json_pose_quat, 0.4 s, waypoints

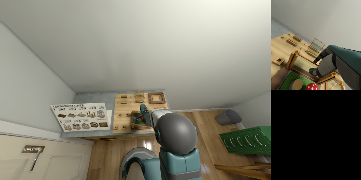R 20 534 972, -15 9 -99, 16 99 6, 10, tips 15 29 124, 15 65 125, 7 44 74. Base. Head 85 56. Camera -54 244 1756, 5 56 -83, 100 -9 0
{"arm": {"position": [0.020, 0.534, 0.972], "rotation": [0.077, -0.078, -0.993, -0.037], "gripper": 0.010, "thumb": [0.015, 0.029, 0.124], "index": [0.015, 0.065, 0.125], "middle": [0.007, 0.044, 0.074]}, "base": [0.000, 0.000, 0.000], "head": [1.484, 0.977]}

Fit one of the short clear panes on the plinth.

{"arm": {"position": [0.020, 0.535, 0.990]}}
